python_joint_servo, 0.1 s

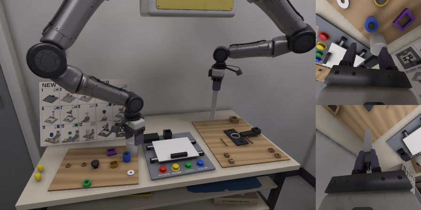R joints -22 53 -40 133 19 -80 5, 150 -264 256, 0 -1 -100, -79 61 0, 14. L joints -23 42 -65 106 -7 -60 12, 1 204 106, 0 0 -100, 88 47 0, 58. Torso joints 650. Base. Camera -713 288 584, 88 -24 -41, -25 -97 1
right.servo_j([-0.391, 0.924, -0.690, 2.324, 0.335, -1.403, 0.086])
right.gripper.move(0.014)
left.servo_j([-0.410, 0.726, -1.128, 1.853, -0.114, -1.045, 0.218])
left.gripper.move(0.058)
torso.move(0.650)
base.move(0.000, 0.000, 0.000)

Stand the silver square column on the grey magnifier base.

right.servo_j([-0.394, 0.758, -0.721, 2.341, 0.222, -1.531, 0.224])
right.gripper.move(0.004)
left.servo_j([-0.344, 0.818, -1.162, 1.849, -0.043, -0.977, 0.080])
